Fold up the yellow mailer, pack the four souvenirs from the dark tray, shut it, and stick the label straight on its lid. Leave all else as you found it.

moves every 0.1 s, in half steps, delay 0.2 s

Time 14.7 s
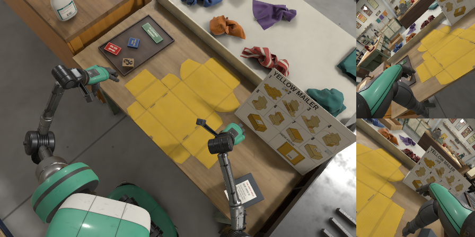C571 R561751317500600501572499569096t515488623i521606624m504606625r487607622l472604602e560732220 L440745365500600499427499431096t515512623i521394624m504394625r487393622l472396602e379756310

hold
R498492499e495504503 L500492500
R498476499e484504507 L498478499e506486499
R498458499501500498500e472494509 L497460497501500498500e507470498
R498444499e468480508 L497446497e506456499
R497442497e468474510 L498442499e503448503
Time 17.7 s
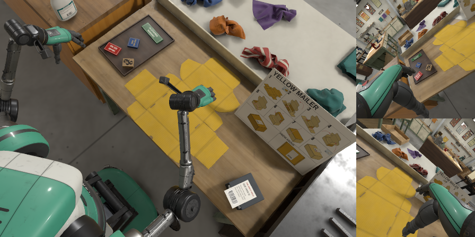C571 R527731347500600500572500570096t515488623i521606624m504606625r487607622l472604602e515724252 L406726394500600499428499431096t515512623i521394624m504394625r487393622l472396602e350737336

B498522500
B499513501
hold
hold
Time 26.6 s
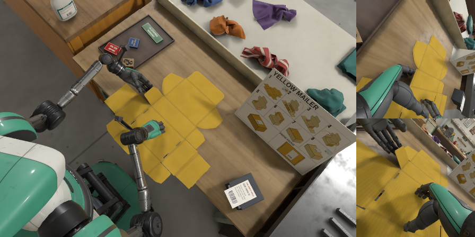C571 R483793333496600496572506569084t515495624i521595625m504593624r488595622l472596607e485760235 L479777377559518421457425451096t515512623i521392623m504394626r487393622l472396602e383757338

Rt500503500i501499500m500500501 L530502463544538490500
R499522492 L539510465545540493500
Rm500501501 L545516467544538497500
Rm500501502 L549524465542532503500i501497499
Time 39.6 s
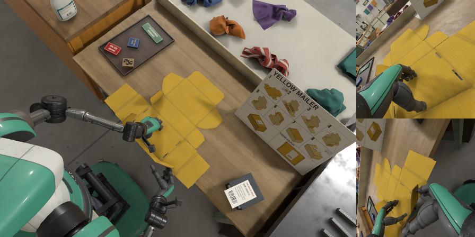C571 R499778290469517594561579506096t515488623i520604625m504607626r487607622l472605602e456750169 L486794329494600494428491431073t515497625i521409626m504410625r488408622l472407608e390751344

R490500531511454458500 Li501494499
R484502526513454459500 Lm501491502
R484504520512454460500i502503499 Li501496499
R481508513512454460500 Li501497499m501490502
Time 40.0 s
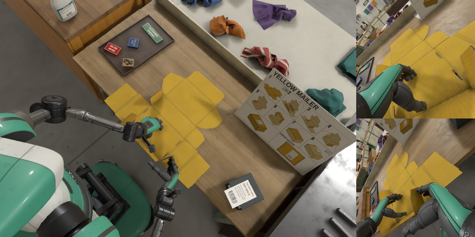C571 R498777297449523583576558531096t515488623i520605624m504607626r487607622l472605602e472747170 L486794329494600494428491431074t515497625i521406626m504410625r488408622l472407608e390751344

R478510508512452460500 Li500498499
R475514503512452460500 Li500500499m501489502
R472514500512452460500 Li500501500m501488502
R471512497510452459500i500502499 Li499502501
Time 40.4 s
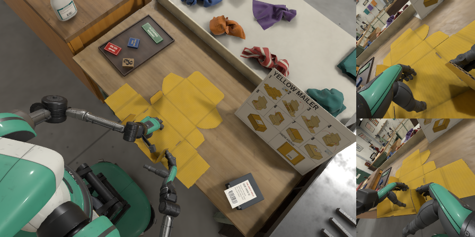C571 R493779299432533565573532560096t515488623i522606624m504607626r487607622l472605602e487741172 L487794330494600494429491431075t515497625i522404625m504411624r488408622l472407608e391751344

R468510495508452458500 Li499503501
R468508489507454457500i499500500m500499500 Lm501487503
R465512482506454458500 Li499504501m502486503
R463516475506456461500 Li499505501m502486502
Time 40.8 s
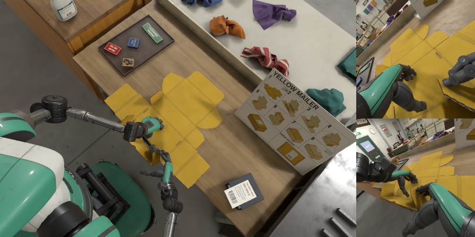C571 R486782297426551544555508583096t515488623i522606624m504607625r487607622l472605602e490741175 L487794330494600494428491431075t515497625i522404625m504411624r488408622l472407608e391751344

R469516475507464469500m500498500 Li499505501m502485502
R483510486505480484500 Li499506501m502484502
hold
Li499507501m502483502
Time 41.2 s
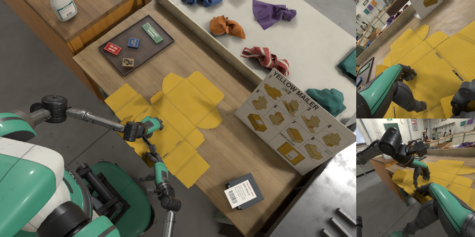C571 R479785291432569526528492596096t515488623i521606624m504607625r487607622l472605602e491740174 L487794330494600494429491431074t515497625i521405625m504411625r488408622l472407608e391751344

R503502503
Li499507500m502482501
Rm501498500
R505504504 Li500506500m502481501
hold
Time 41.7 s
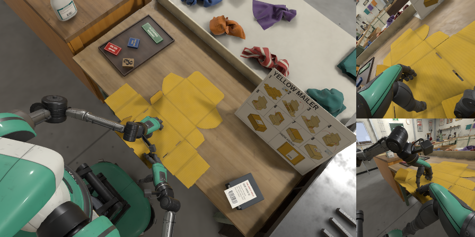C571 R478785291433570525525490596096t515488623i521606624m504607625r487607622l472605602e491740174 L487794330494600494429491430073t515497625i521408626m504411625r488408622l472407608e391751344

Lm501481501
Li500501500
hold
R506500505497502503500m499500501 Li501500500
R533492514492514519500 Lm501481501
R562482522487530535500 Li501499501
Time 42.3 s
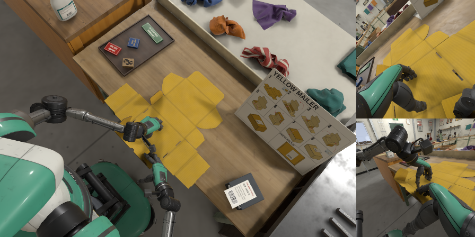C571 R478786291433570525525490596096t515488623i521606624m505606625r488607622l472605602e491740174 L486794330493600494429491430072t515497625i520412625m504410625r488408622l472407608e391751344

R580476516482542547500
R584476501482544550500 Li500498500m501481501
R588478487481542549500 Lm501481500
R593476480481538546500 L497530503494502508500i501497499
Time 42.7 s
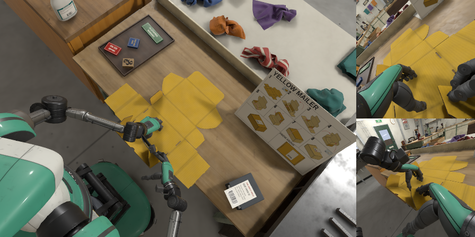C571 R487782294425557533543504590096t515488623i521606624m504606626r488607622l472605602e492740176 L486794329494600494429491430072t515497625i521411626m504409625r488408622l472407608e391751344

R603470481480532543500m500501499 L496530502501502498500m501481500
R609468486478528539500 L492528501512500489500i501497500
R614470505477526538500 L493526502508500491500i500498500
R613476525477524538500 L496522505501500498500i499500500
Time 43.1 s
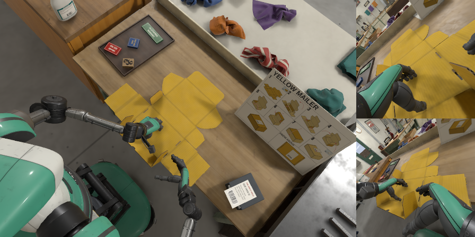C571 R505775290420537548559533574096t515488623i521606624m504606626r488607622l472605602e495735174 L486794329496600496428494431073t515497625i522410625m504409625r488408622l472407608e390751344

R607484546477524538500 L495520503501502498500t500495500i499504500m499503500
R601490559478522536500 L493518499509500492500t500480500i499510500m499514500
R597500568479524535500 L491518498515500484500t501466497i500517500m499520500
R590510570478524534500 L491520498521500481500t502459495i500518500m500519500
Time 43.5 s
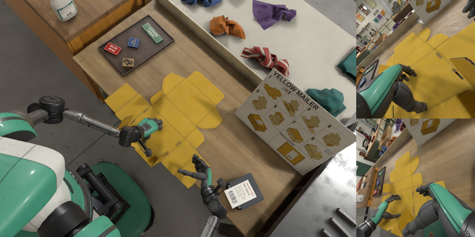C571 R528769294421523557558559556096t515488623i521606624m504607625r488607622l472605602e504735183 L486795329502600502428503431083t516500624i521409625m505394625r488408622l472407608e387752344

R557536570480520528500 L492520501522500479500t502469496i500510500m500515500
R520556568485514521500 L495522503521500481500t501490499i500499500m500506500
R478554565491508511500 L499520507516498487500t500509502i500492500m500499500
R455532561 L501518508508498496500t499515503i500490500m500496500
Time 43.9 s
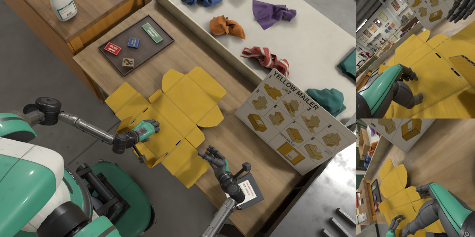C571 R544771308426513566548579538096t515488623i521606624m504607625r488607622l472605602e510738204 L485794328515598513429520432037t516472622i521425625m504415625r488408622l472407608e382754342

R461514545 L503520513494498511500t499517503i500491500m500495500e509494505
R479506526 L504522511481500523500t499517502i500493500e521490509
L506524512473500530500t499518502i500494500m500497500
R497500503 L504524508472500531500t499518501
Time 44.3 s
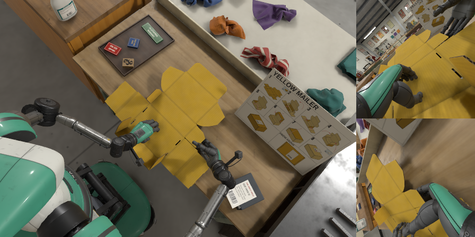C571 R538778320427512567545583534096t515488623i521606624m504607625r488607622l472605602e509742212 L485794328519597518430526433044t516474623i521417625m504413625r488408622l472407608e381754342

R484490497507488485500i500498500 L501522506472500531500t499518501i500496500
R468478495517476467500e501494473 L499522504472500531500t499518501m500497500
R460476498517466457500i500498501 L496520502480500522500t499513501m500497501
R461482510514464455500 Li501499500m500500501r500502500l500502501
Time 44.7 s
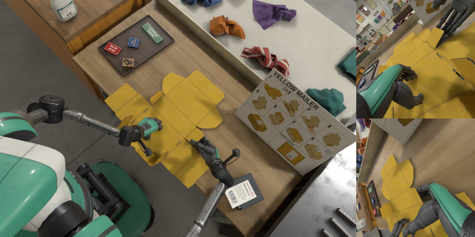C571 R536778321426514566547581536096t515488623i521607624m504607625r488607622l472605602e509742211 L486795330500600499428499431056t516483624i521413625m504412624r488408622l472407608e387752344

R465494523511462455500 Lt500504500i501497500m500498501r500501500l501500500
R465502533508462455500i501501499 Li501497501r500499500l500499500
R466512539505460455500 Li501495501m500497502r500499500
R469518544503460456500 Lm500496502
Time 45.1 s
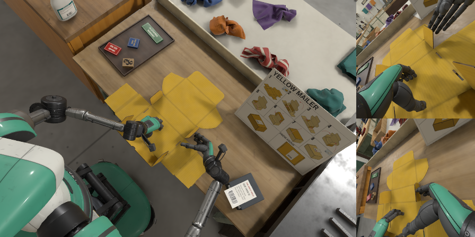C571 R528774321419532549558559556096t515488623i521605624m504607625r488607622l472605602e509741209 L487794330494600493428491431070t515496625i521412625m504411624r488409622l472408608e390751344

R470526550496466461500i500503499 Li501495500
R469530554491476464500i500505498 Li501494500
R467538553485484467500 Lm500496502
R471538546483490473500t500507501i500499500m500497500r500498500l500498501
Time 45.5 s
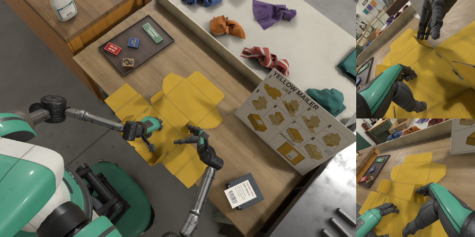C571 R521778328423556529556540573096t515488623i521602625m504607625r488607622l472605602e510741219 L486794330494600493428491431072t515498624i521411626m504410625r488408622l472406608e390751344

R499506504497500495500t500512501i500493500m500491500r500493500l500494503 Li501493499
R534466455513510519500t500514501i500490500m500487500r500489500l500492504 Lm500495501
R561452418525516533500t500506500i500491499m500488500r500489500 Li501492499
R569460409528516538500t500504500i500497499m500494500r500496500l501496502 Li501492499
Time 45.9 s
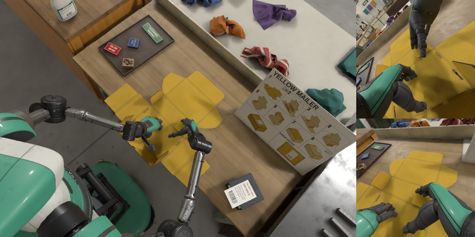C571 R515783335431571518556536574092t515494624i521600626m504602625r488603622l472602604e510740226 L486794330494600493428491431072t515498624i521411626m504410625r488408622l472406608e390751344

R563478422525514533500t500504500m500499500r500495500l501496502 Li501492499
R548488444518510525500t500502500i500499500m500499500 L496528502i501492499m500495502
R528494472509506515500
R513498490 Li502492499
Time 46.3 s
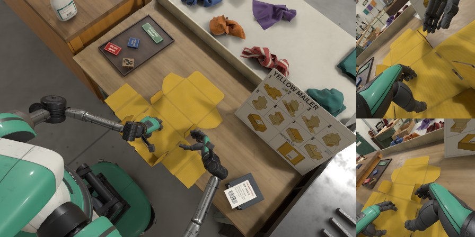C571 R527775319421549536556535575074t515503624i521592625m504592625r488594622l472595607e509741210 L486794330494600493428491431073t515498624i521410626m504409625r488408622l472406608e390751344

Li501494499
Lm501493502
Li500498500
R505504509502502504500 L494528501494500508500
